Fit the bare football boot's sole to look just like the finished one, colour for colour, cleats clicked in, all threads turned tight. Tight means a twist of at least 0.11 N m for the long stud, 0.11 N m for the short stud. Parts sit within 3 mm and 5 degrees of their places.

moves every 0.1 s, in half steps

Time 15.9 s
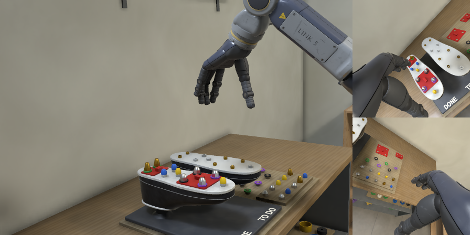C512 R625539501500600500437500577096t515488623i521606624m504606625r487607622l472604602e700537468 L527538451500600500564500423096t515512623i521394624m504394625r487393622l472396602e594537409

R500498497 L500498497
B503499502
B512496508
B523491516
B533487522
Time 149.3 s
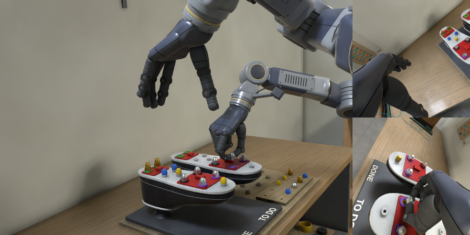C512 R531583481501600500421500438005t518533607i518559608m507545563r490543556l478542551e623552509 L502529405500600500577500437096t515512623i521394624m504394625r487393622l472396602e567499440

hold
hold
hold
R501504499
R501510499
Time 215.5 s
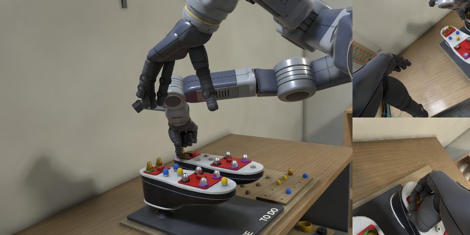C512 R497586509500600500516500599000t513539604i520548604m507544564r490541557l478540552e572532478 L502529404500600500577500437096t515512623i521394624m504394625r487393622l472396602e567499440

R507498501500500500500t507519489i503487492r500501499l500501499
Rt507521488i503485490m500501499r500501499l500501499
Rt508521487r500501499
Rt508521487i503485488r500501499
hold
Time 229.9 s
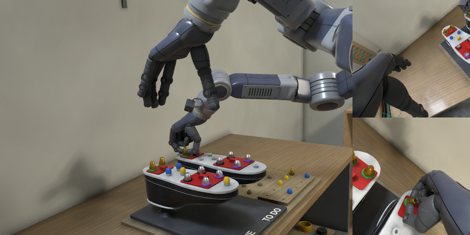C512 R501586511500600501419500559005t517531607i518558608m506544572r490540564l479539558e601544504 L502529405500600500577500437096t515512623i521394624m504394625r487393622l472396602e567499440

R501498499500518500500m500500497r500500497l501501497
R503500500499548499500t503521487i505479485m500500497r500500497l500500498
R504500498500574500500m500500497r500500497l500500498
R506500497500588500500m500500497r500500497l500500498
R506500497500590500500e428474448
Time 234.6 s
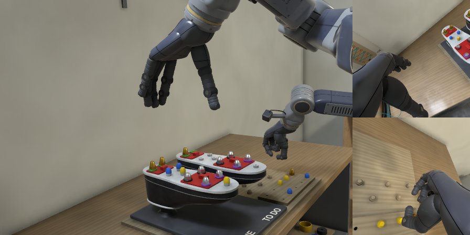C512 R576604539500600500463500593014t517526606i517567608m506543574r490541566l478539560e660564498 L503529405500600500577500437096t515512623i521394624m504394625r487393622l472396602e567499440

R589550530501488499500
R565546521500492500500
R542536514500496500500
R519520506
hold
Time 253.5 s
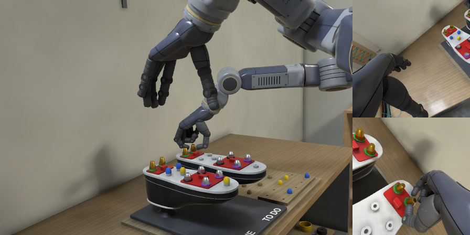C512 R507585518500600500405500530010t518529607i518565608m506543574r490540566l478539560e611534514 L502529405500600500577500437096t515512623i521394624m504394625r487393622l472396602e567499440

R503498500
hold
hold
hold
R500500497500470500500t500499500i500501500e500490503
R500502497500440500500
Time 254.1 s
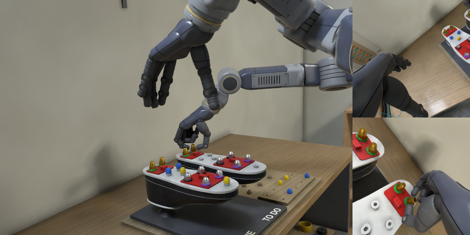C512 R507586518500600500402500522010t518529607i518565608m506543574r490540566l478539560e611533514 L502529405500600500577500437096t515512623i521394624m504394625r487393622l472396602e567499440

R500502500500428500500
R500502497500426500500
R498500496500428500500
R500500494501452501500
R500498494500480503500
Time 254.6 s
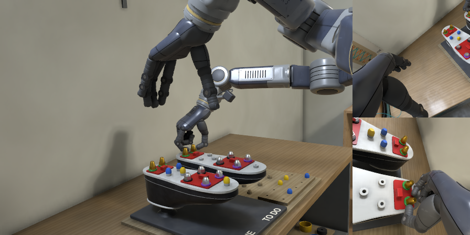C512 R507586518500600500407500463011t518528607i518566608m506543574r490540566l478539560e604535510 L502529405500600500577500437096t515512623i521394624m504394625r487393622l472396602e567499440

hold
R504498498
Rt500503500i500497500
Rt499505500i500495500
hold
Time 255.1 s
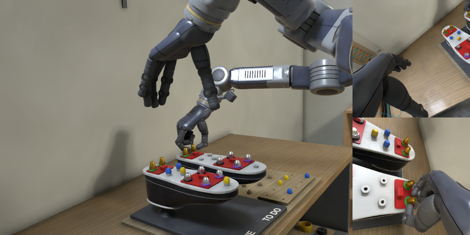C512 R507586519499600500408499461008t518531607i518563608m506543574r490540566l478539560e604535510 L502529405500600500577500437096t515512623i521394624m504394625r487393622l472396602e567499440

Rt500503500i501495500
Rt500497500i500495500
Ri500497500
Rt501505497i501494497m500500499r500500499l501500499
Rt502515493i503487492m500500497r500500497l501500497
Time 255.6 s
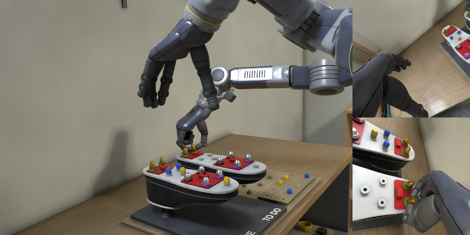C512 R507586518499600500408499461004t518531606i518558608m507543573r490540566l479539559e604535510 L502529405500600500577500437096t515512623i521394624m504394625r487393622l472396602e567499440

Rt503521489i504482487
Rm500500497r500500497l501500497
R503500494501504499500t502521488i502480486m500500497r500500497l501500498
R503500497501530499500m500500497r500500497l500500498e517496511
R503500500500558500500m500500497r500500497l500500498
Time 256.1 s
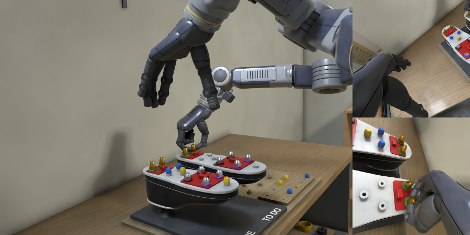C512 R507586518500600500403500475003t516533607i519559609m507543568r490540561l479539555e606535511 L502529405500600500577500437096t515512623i521394624m504394625r487393622l472396602e567499440

R504500501500572500500m500500497r500500497l500500498
R504502501500574500500e521508506
R504502501500576500500m500500497r500501498l500501498e504526493
R506500500500578500500
R506500503501568501500
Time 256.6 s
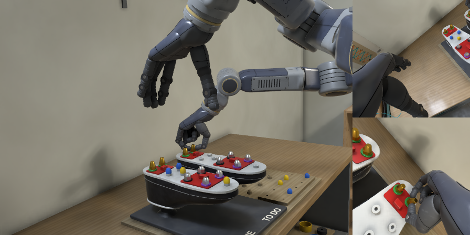C512 R507586518500600500409500542003t513533607i519559609m507543564r490541558l479540552e610537513 L502529405500600500577500437096t515512623i521394624m504394625r487393622l472396602e567499440

R506500503501538501500t507521487m500501499r500501498l500501499
hold
hold
R503498500500500500500t509521487m500501499r499502499
hold
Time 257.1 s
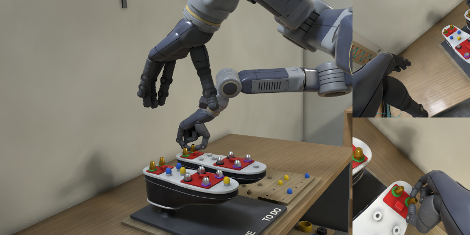C512 R507586518499600500413499550004t513533607i519559609m507545563r490542556l478541551e609537512 L502529405500600500577500437096t515512623i521394624m504394625r487393622l472396602e567499440

hold
hold
R501498499500500500500
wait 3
Rt510521486
Rt506513494i502487493
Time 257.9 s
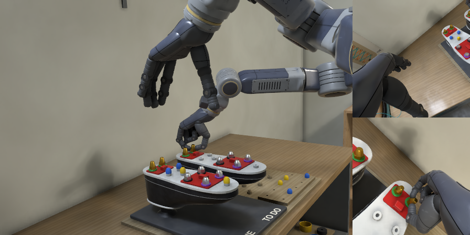C512 R507586518499600500413499549004t513533607i519559609m507545562r490543556l478541551e610537512 L502529405500600500577500437096t515512623i521394624m504394625r487393622l472396602e567499440

Rt500501500i500499500
Rt500499500i500501500
Rt500497500i500503500
Rt500495500i500504499
Rt501493501i499508500m500499502r500499502l500500502
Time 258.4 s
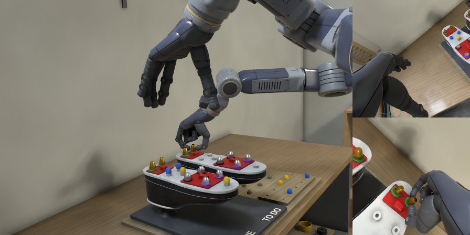C512 R507586518499600500413499550010t513529607i519563609m507545562r490543556l478541551e609537512 L502529405500600500577500437096t515512623i521394624m504394625r487393622l472396602e567499440

Rt503497500i499505499m500499507r500498504l500499503
Ri499503499m500499508r500497505
R504490498500502500500t503501499m500499507r500499506l501498505
R510470501500504497500m500500505l500500503
R531460504r500500504l500500503
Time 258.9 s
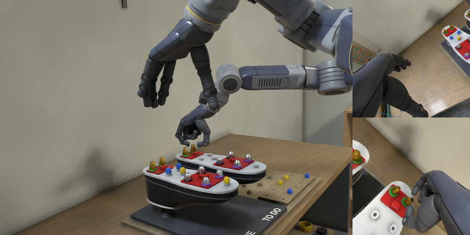C512 R509582519500600500414500551013t516527607i518567608m507543573r490541563l478540557e610536513 L502529405500600500577500437096t515512623i521394624m504394625r487393622l472396602e567499440

R565466506t501500500m500500502
R591484507i500499500r500500502l501500502e583506525
R607512508r500500501
R609534508
R605546507l500499501
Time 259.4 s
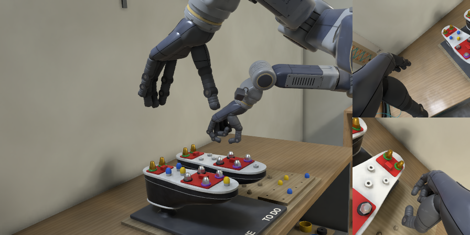C512 R535584521500600500414499552013t517527607i518566608m507543574r490540566l479540559e632541517 L503529405500600500577500437096t515512623i521394624m504394625r487393622l472396602e567499440

R601554506e600536483
R598558506e598532476
R595560506e596532466
R594564507e590532458
R589566506e583526454
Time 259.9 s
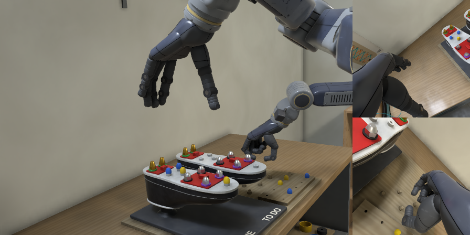C512 R561601524500600500414499552012t517527607i518566608m507543574r490540566l478539560e660550508 L503529405500600500577500437096t515512623i521394624m504394625r487393622l472396602e567499440

R581568504
R565562503
R544552502
R524536500
R510516498
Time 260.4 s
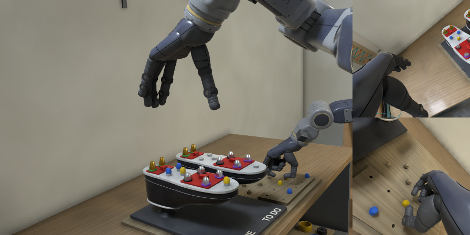C512 R574615524500600500414500551012t517527607i518566608m507543574r490540566l478539560e673555498 L502529405500600500577500437096t515512623i521394624m504394625r487393622l472396602e567499440

hold
hold
R500506497
R500516497500498500500
R500520497
R500518497
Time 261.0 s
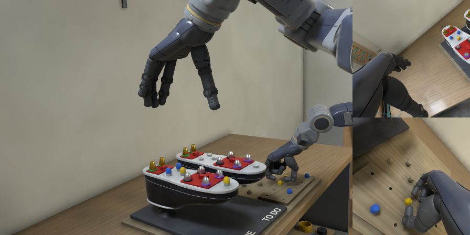C512 R574618524500600500414500551012t517527607i518566608m507543574r490540566l478539560e673556497 L502529405500600500577500437096t515512623i521394624m504394625r487393622l472396602e567499440

R500512497
R501508499
hold
hold
Rt500504500i500496500
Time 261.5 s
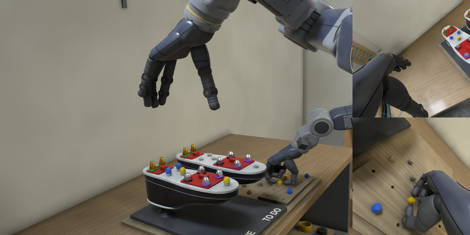C512 R574620525500600500414500551012t517527607i518566608m507543574r490540566l478539560e673557497 L502529405500600500577500437096t515512623i521394624m504394625r487393622l472396602e567499440

Rt500505500i500495500
Ri500495500
Rt500503500i500495501
Ri500495501
Ri500498500
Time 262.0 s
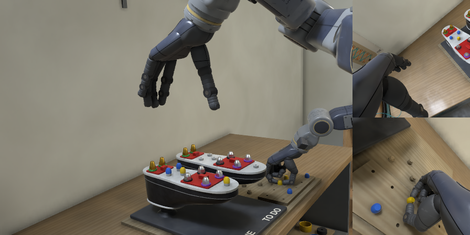C512 R574620525500600500414500551004t517532607i518559608m507543574r490540566l478539560e673557497 L502529405500600500577500437096t515512623i521394624m504394625r487393622l472396602e567499440

Rt501500498i501498498
Rt501503497i501496497m500500497r500500497l501501498
R501496496t501505497i501494497
R498476496m500500497r500500497l501501497
R497452492t500506498i501493497m500500497r500500497e501480517
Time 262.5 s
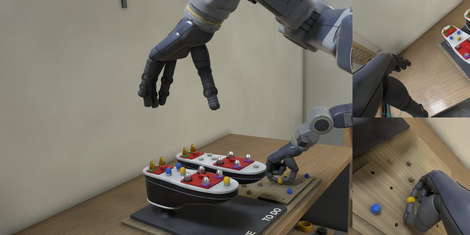C512 R574617524500600500414500551003t518533606i518559607m507543571r490540563l479540557e673557497 L502529405500600500577500437096t515512623i521394624m504394625r487393622l472396602e567499440

R486430474m500500497l500500498
R471420452m500500497r500500497l500500498
R460420434m500500497l500500498
R456424424m500500497r500501497l500501498
R451428420e435498533
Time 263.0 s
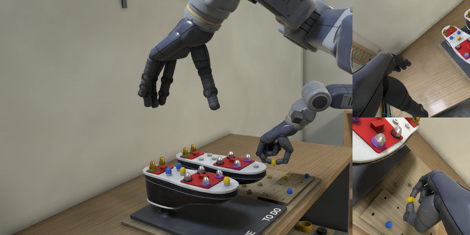C512 R565596509500600500414500551002t518533606i518559608m507543566r490541559l478541554e667555502 L502529405500600500577500437096t515512623i521394624m504394625r487393622l472396602e567499440

R450432419m500501497r500501498l500501498e421494536
R448438414e408496532
R448444412r500501498l500501498e395494529
R448454412e389492520
R451466417e393494507
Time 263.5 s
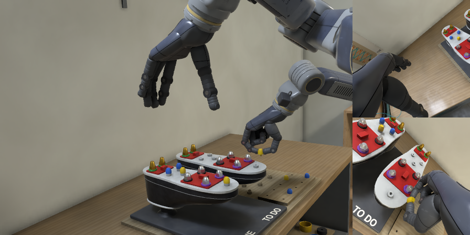C512 R550581487500600500414500551003t518534606i518559608m507544563r490542556l478542551e642553511 L502529405500600500577500437096t515512623i521394624m504394625r487393622l472396602e567499440

R465492435e425502496
R478516458m500501499r500501499e460508490
R491516481
R500506494
hold
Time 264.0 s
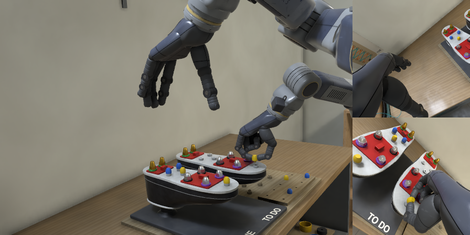C512 R546583479500600500414500551003t518534606i518559608m507545562r490543555l478542551e631554509 L502529405500600500577500437096t515512623i521394624m504394625r487393622l472396602e567499440

hold
hold
hold
R504504501
R506510503
R504512501
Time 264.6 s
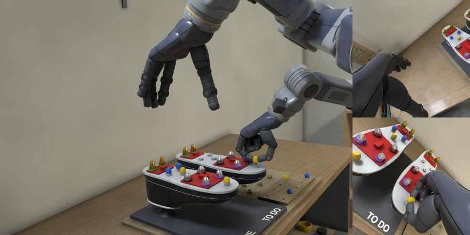C512 R547585480500600500414500551003t518534606i518559608m507545562r490543555l478542551e632555509 L502529405500600500577500437096t515512623i521394624m504394625r487393622l472396602e567499440

R503510500
R501508499
R501506499
hold
R501500496
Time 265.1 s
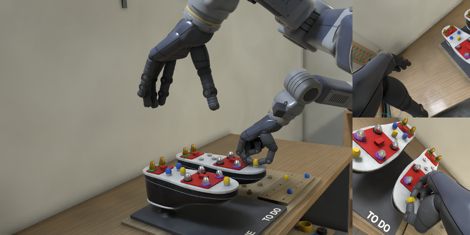C512 R547587480500600500414500551003t518534606i518559608m507545562r490543555l478542551e633556509 L502529405500600500577500437096t515512623i521394624m504394625r487393622l472396602e567499440

hold
hold
Rt500504498i501494497
Rt500501499i500498499
Rt500499500i500501500
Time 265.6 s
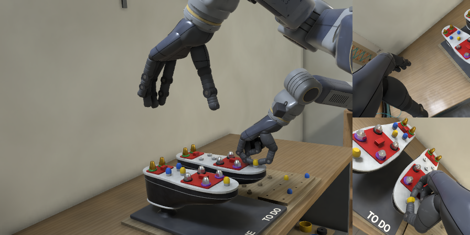C512 R547587480500600500414500551004t517534606i518559608m507545562r490543555l478542551e633556509 L502529405500600500577500437096t515512623i521394624m504394625r487393622l472396602e567499440

Rt500497500i500502500
R501500499t500496501i500503500
Rt500495501i499504500
Rt500498500
Ri499503500m500499505r500499504l501498503
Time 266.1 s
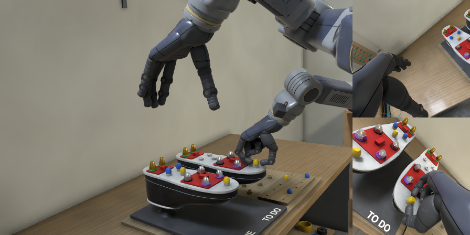C512 R547587480500600500414500551011t517528607i518564608m507545562r490543556l478542551e633556509 L502529405500600500577500437096t515512623i521394624m504394625r487393622l472396602e567499440

R500496497m500498507l500499503
R500490497i500501500m500499508r500498507l500499504
R501484499m500500506r500499504l500499502
R500480500m500500505l501498504
R494482500r500500502l501499504
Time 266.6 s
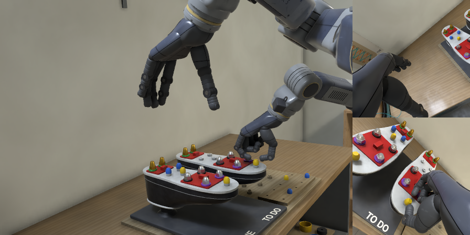C512 R547583480500600500414500551011t517529606i517566608m507544573r490541562l478539557e632555509 L502529405500600500577500437096t515512623i521394624m504394625r487393622l472396602e567499440

R483490504l501499503
R476498508r500500502l500500502
R482506505r500500502
R494514500e500500500
R501518499
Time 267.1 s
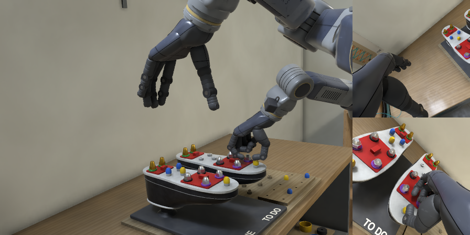C512 R543584482500600500414500550010t517530604i517566608m507543574r490540566l478539560e629554509 L502529405500600500577500437096t515512623i521394624m504394625r487393622l472396602e567499440

R504522498t500499502
R501526499t501498503
R500528500t501496504
Rt501495506
Rt502494507
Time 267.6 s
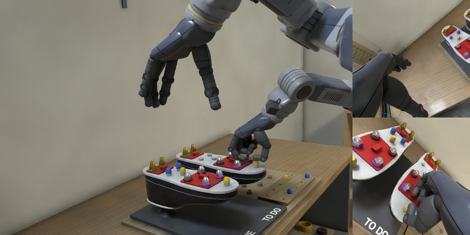C512 R543585481500600500414500550008t516531601i517566608m507543574r490540566l478539560e630554509 L503529404500600500577500437096t515512623i521394624m504394625r487393622l472396602e567499440

Rt502494508
Rt502493509
R501522501t502492508i500501500
R501504501
R506484503t503491509
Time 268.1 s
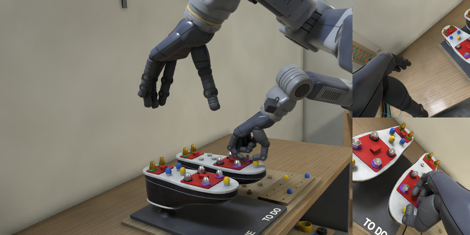C512 R543584482501600500414501551012t518528606i517566608m507544574r490540566l478539560e629554509 L502529405500600500577500437096t515512623i521394624m504394625r487393622l472396602e567499440

R525470515t502491507
R551468530501498501500e557486515
R568496544501494501500t499503497e595498503
R576534551501494501500t498505495e621512483
R574558552500494500500t498505496
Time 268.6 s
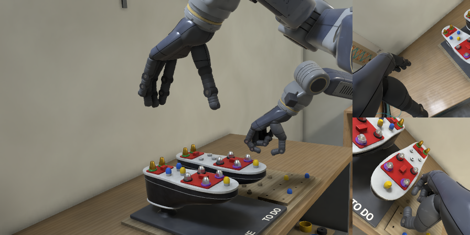C512 R558585493500600500412500548015t518525608i517567608m507544574r490540566l478539560e648554510 L503528405500600500577500437096t515512623i521394624m504394625r487393622l472396602e567499440

R567568551500494500500t499503498
R563576550500494500500
R560578544e587496458
R554578536500496500500
R544576529500494500500
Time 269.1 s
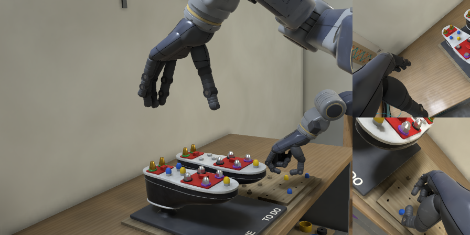C512 R574606505500600500410500543013t517527607i517567608m507544574r490541566l478539560e675555498 L502529405500600500577500437096t515512623i521394624m504394625r487393622l472396602e567499440

R528564520
R515546511
R506524503
hold
R501500496
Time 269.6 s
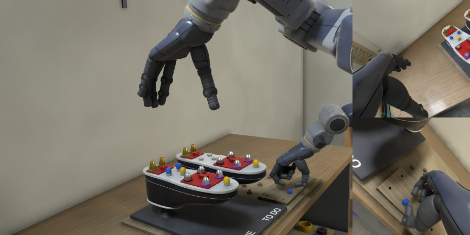C512 R576615507500600500409500542013t517527607i517567608m507544574r490540566l478539560e679555494 L502529405500600500577500437096t515512623i521394624m504394625r487393622l472396602e567499440

hold
R500500497
R499506499
R497516497
R497520497
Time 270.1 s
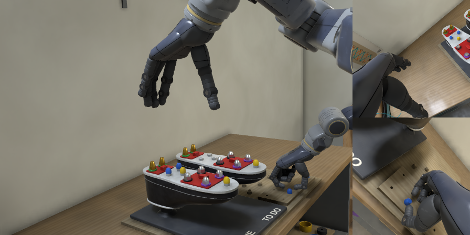C512 R576617507500600500409500542013t517527607i517567608m507544574r490540566l478539560e678556493 L502529405500600500577500437096t515512623i521394624m504394625r487393622l472396602e567499440

R500518497
R500514497
R500508497
hold
R501500499
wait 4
R501500499
hold
R501500499
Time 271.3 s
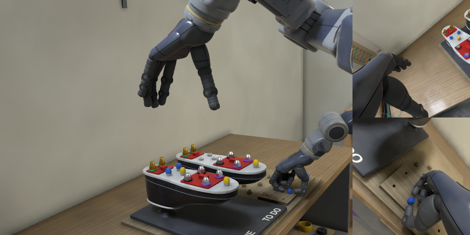C512 R576620507500600500409500542012t517528607i517566608m507544574r490540566l478539560e678558493 L502529405500600500577500437096t515512623i521394624m504394625r487393622l472396602e567499440

Ri499500500
hold
Rt500503500i500496500
Rt500505499i500495500
hold
Rt500503500i500495500
Ri500495500
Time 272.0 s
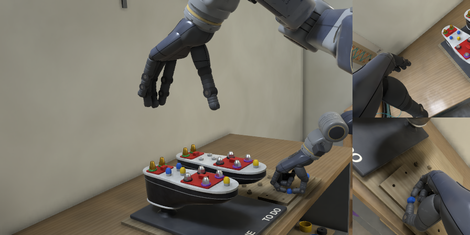C512 R576620507500600500409500542005t517532606i518561607m507544574r490540566l478539560e678558493 L502529405500600500577500437096t515512623i521394624m504394625r487393622l472396602e567499440

Rt500497500
Rt500499499i500499499
Rt501503498i501498498m500500498r500500499l500500499
Rt501507497i501496497m500500497r500500497l501500497
Rm500500497
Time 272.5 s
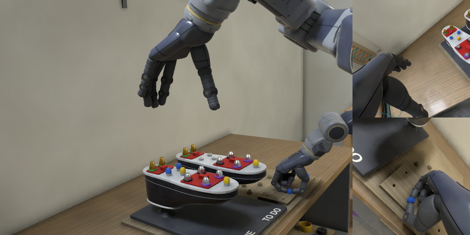C512 R576620507500600500409500542003t518533605i519559607m507544572r490541564l479539558e678558493 L502529405500600500577500437096t515512623i521394624m504394625r487393622l472396602e567499440

R500494497t501506498i501494498m500500497r500500497l501501497
R500476497t500506498m500500497r500500497l501501497
R496452496i501493498m500500497
R477428495500498500500i501493497m500500497r500500497l500500498
R454412493500496500500
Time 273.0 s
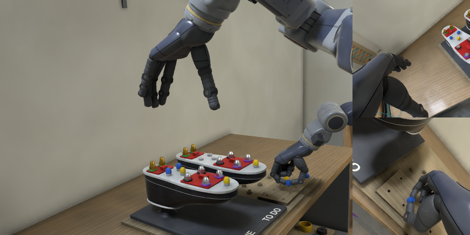C512 R574611507500600500409500542003t518533606i519559608m507544567r491540560l479540554e677555496 L503529405500600500577500437096t515512623i521394624m504394625r487393622l472396602e567499440

R430412490500496500500m500500497r499501497l500500498e426478563
R415420490500496500500
R406426490500496500500
R403432487500496500500m500501498r500501499l500501499
R400438487e386466542
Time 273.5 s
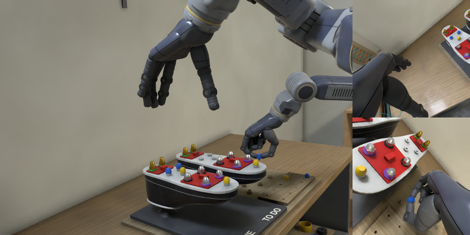C512 R551589505500600500407501538003t518533606i519559608m507544564r490541557l479540552e652549511 L502529405500600500577500437096t515512623i521394624m504394625r487393622l472396602e567499440

R398444487501496501500e384460532
R393450486501496501500t501506497r500501499l500501499e385460519
R390460486501496501500e387464505
R393478486501496501500e395472493
R402498486e409482484
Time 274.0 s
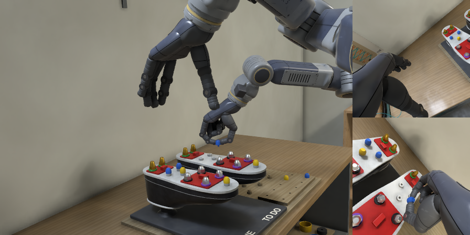C512 R522578503501600500406501535003t518533606i519559608m507545563r490543556l478542551e621539516 L502529405500600500577500437096t515512623i521394624m504394625r487393622l472396602e567499440

R433520490500498503500
R466534496
R492526500
hold
R504500498
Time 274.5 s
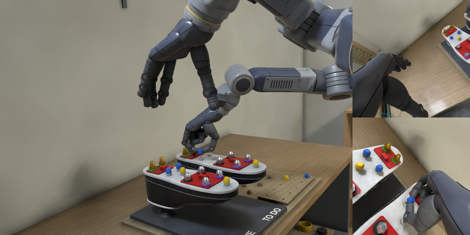C512 R512583502500600500406500534003t518533606i519559608m507545563r490543556l478542551e613540513 L502529405500600500577500437096t515512623i521394624m504394625r487393622l472396602e567499440

hold
R501502499
R503506500
R504510501
R503510500
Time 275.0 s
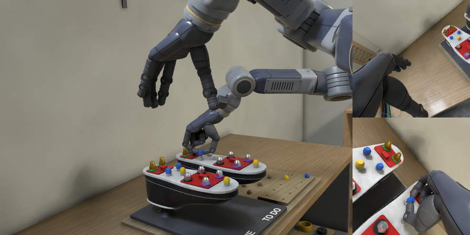C512 R512585502500600500406500534003t518533606i519559608m507545563r490543556l478542551e614541512 L502529405500600500577500437096t515512623i521394624m504394625r487393622l472396602e567499440

R504510498
R503508497
R503506497
R503506497
hold
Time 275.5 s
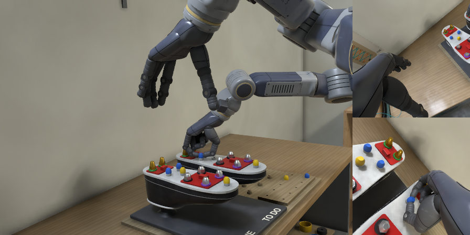C512 R512587502500600500406500534003t518534606i519559608m507545563r490543556l478542551e614542512 L502529405500600500577500437096t515512623i521394624m504394625r487393622l472396602e567499440

hold
Rt500504498i501494497
Rt500501499i500498499
Rt500499500i500501500
Rt500497500i500502500
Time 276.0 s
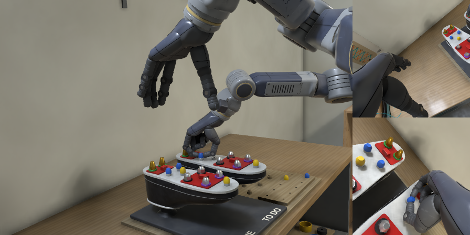C512 R513587502500600500406500534004t518533606i518560608m507545563r490543556l478542551e614542512 L502529405500600500577500437096t515512623i521394624m504394625r487393622l472396602e567499440

Rt500496501i500503500
Rt500495501i500504500
Rt500498500
Ri500503500m500499503r500499502l500499502
R500496497i499502500m500499507r500499504l500499503
